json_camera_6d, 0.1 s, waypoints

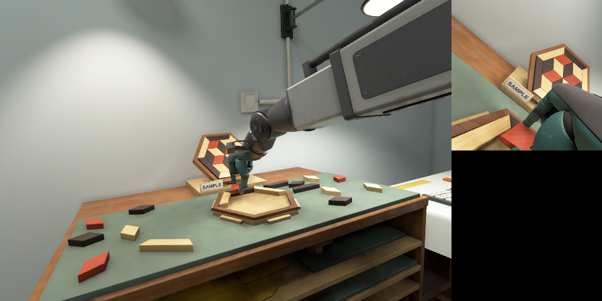R 32 98 664, -3 95 32, -40 -30 87, 12, tips 15 22 122, 15 66 123, 7 33 70, -8 28 65, -17 31 56. Base. Camera 1077, -6 -99 -13
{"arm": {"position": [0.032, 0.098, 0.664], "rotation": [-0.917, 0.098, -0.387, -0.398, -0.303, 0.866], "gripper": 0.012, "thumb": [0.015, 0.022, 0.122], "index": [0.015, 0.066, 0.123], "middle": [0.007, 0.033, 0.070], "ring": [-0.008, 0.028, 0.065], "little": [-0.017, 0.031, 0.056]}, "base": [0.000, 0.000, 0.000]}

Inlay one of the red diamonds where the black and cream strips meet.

{"arm": {"position": [0.031, 0.098, 0.664], "rotation": [-0.915, 0.107, -0.390, -0.403, -0.294, 0.866], "gripper": 0.000, "thumb": [0.017, 0.036, 0.119], "index": [0.017, 0.056, 0.121], "middle": [0.007, 0.032, 0.071], "ring": [-0.008, 0.028, 0.063], "little": [-0.016, 0.031, 0.057]}, "base": [0.001, 0.000, 0.000]}
